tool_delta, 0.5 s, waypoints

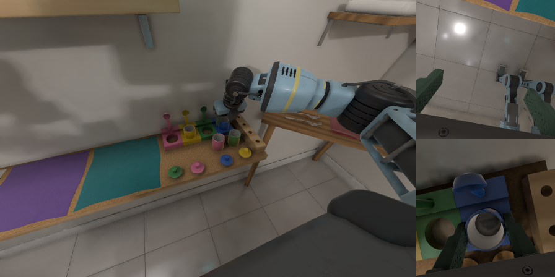R 68 377 472, -12 94 33, 94 0 33, 48. L -401 201 -11, 0 100 0, 94 0 35, 110. Base. Head -20 46. Camera 441, 0 72 70, 100 0 0

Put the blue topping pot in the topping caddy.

R495500512500500500495 L500500500 B500500500
